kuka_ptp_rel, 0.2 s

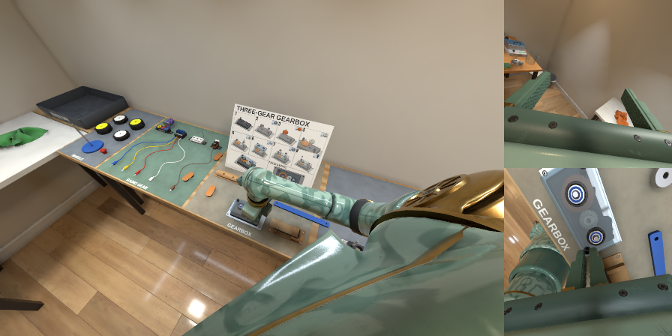R joints 15 32 -37 117 82 -131 -109, 331 -198 61, -1 1 -100, 38 -92 -1, 7. L joints 67 24 43 139 109 121 -59, 222 634 610, 32 95 -7, 91 -28 29, 110. Torso joints 427. Base. Head -31 48. Camera 106 -41 640, 57 -34 -75, -52 -85 0

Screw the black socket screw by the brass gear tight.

R: PTP_REL {A1 -1.11, A2 -1.12, A3 1.23, A4 0.28, A5 -0.70, A6 -0.92, A7 16.09}
R: GRIP(0.2)
L: PTP_REL {A1 -0.13, A2 -0.05, A3 0.10, A4 0.06, A5 0.11, A6 -0.08, A7 0.06}
